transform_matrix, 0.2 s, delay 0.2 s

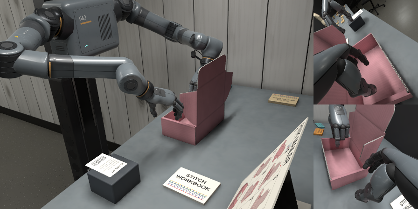R 541 -120 152, -21 29 -93, 76 65 3, 57, tips 16 10 123, 27 83 124, 6 84 125, -16 84 121. L 541 122 109, -2 1 -100, -3 100 1, 33, tips 17 -12 124, 27 -80 125, 6 -44 75, -13 -40 67. Base. Camera 1089 -874 627, -55 71 -43, 81 58 -8
right matrix: -0.616 0.758 -0.215 0.541 0.699 0.651 0.294 -0.120 0.363 0.031 -0.931 0.152; gripper: 0.057; thumb: 0.016 0.010 0.123; index: 0.027 0.083 0.124; middle: 0.006 0.084 0.125; ring: -0.016 0.084 0.121
left matrix: -0.999 -0.033 -0.023 0.541 -0.033 0.999 0.005 0.122 0.023 0.006 -1.000 0.109; gripper: 0.033; thumb: 0.017 -0.012 0.124; index: 0.027 -0.080 0.125; middle: 0.006 -0.044 0.075; ring: -0.013 -0.040 0.067
base: 0.000 0.000 0.000

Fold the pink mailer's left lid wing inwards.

right matrix: -0.770 0.631 -0.094 0.495 0.622 0.776 0.104 -0.094 0.139 0.022 -0.990 0.152; gripper: 0.056; thumb: 0.016 0.011 0.123; index: 0.027 0.082 0.124; middle: 0.006 0.083 0.125; ring: -0.016 0.083 0.121
left matrix: -0.956 -0.276 -0.103 0.547 -0.274 0.961 -0.030 0.184 0.107 -0.001 -0.994 0.132; thumb: 0.017 -0.013 0.123; ring: -0.013 -0.040 0.066
